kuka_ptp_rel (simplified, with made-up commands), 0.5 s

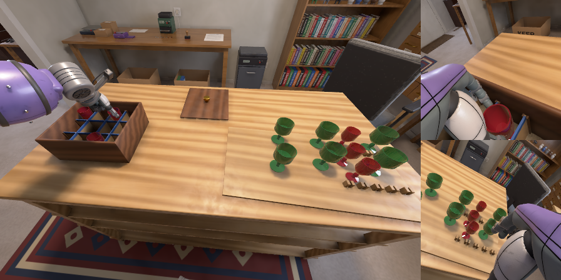R joints 90 112 -33 137 -81 71 -145, 345 -340 290, 0 0 -100, 100 0 0, 96, tips 15 -12 123, 21 106 124, 4 106 125, -13 107 122. L joints 104 87 -87 99 48 -64 102, 493 551 88, 26 -9 -96, -31 -95 0, 29, tips 15 -17 124, 15 -77 126, 7 -45 69, -10 -42 61. Torso joints 399. Base. Head 20 48. Camera 171 27 458, 63 23 -74, 34 -94 0

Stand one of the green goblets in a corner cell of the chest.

R: PTP_REL {A1 0.09, A2 0.11, A3 -0.08, A4 0.03, A5 0.07, A6 -0.06, A7 -0.07}
L: PTP_REL {A1 0.60, A2 1.03, A3 0.81, A4 1.04, A5 0.72, A6 -1.02, A7 -0.99}
L: GRIP(37.0)
L: SET_thumb({thumb_x 0.0, thumb_y 8.1, thumb_z 0.0})
L: SET_index({index_x 0.0, index_y -7.9, index_z 0.0})
L: SET_middle({middle_x 0.0, middle_y 1.0, middle_z 2.7})
L: SET_ring({ring_x 0.0, ring_y 0.4, ring_z 2.0})
